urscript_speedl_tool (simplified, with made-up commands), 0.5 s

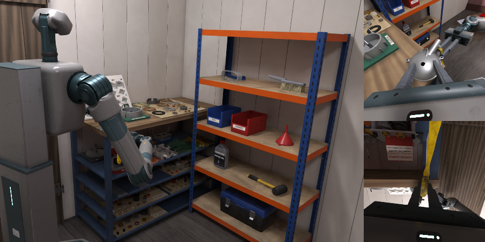R -366 629 1804, -74 5 67, -67 -12 -74, 21. L -466 565 1869, 75 65 13, 15 2 -99, 58. Base. Camera 1470, 1 28 96, 100 -4 0

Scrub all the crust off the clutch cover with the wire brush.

right: speedl(in_tool([-0.001, 0.027, 0.000, 0.00, 0.00, 0.00]), a=5)
right: rq_move(254)
left: speedl(in_tool([0.000, 0.000, 0.000, 0.00, 0.00, 0.00]), a=5)
left: rq_move(140)
set_base([0.000, 0.000, 0.000])
